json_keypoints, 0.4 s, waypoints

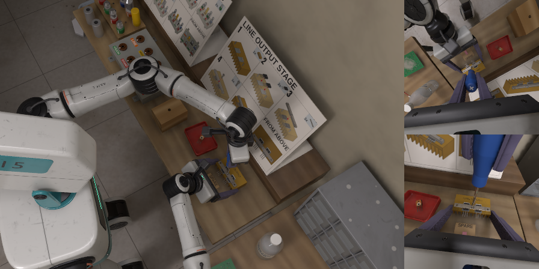R 533 23 29, 69 15 -71, 21 -98 0, 112. L 544 26 181, 1 0 -100, 19 98 0, 27. Base. Camera 258 -380 1415, 17 38 -91, 95 -32 4
{"right": {"points": [450.1, 5.5, 113.7, 519.6, 87.5, 29.0, 546.6, -41.4, 28.8]}, "left": {"points": [543.3, 25.8, 300.9, 548.6, 48.6, 180.9, 539.6, 2.5, 181.0]}, "base": [0.0, 0.0, 0.000]}

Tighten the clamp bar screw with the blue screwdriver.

{"right": {"points": [449.9, 5.4, 113.7, 520.5, 82.6, 29.0, 545.6, -36.5, 28.8]}, "left": {"points": [544.4, 25.5, 307.3, 540.6, 35.0, 187.3, 547.7, 16.2, 187.3]}, "base": [-0.2, 0.0, 0.000]}
